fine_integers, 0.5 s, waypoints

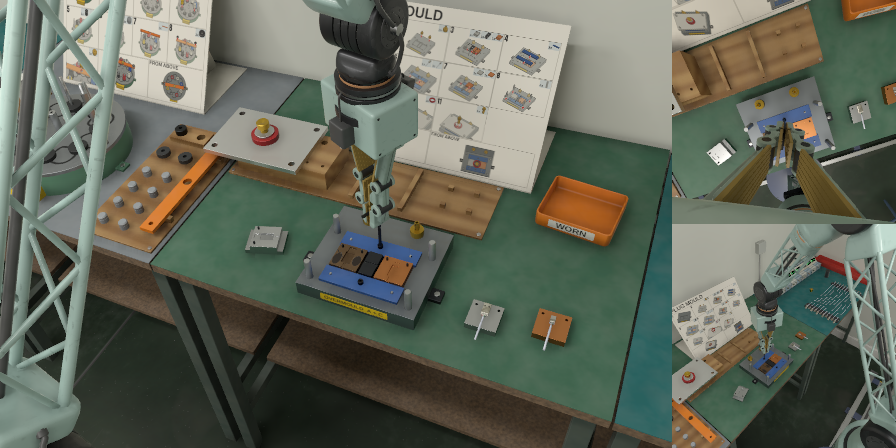R 633 -116 906, -1 0 -100, -45 -89 0, 3. Base. Camera -55 -458 1672, 60 36 -72, 44 -90 -9
63342,-11567,90601,-30517,7335,104,344,0,0,0

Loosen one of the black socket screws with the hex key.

63295,-11602,90500,-30902,5612,34,0,1,-17,1
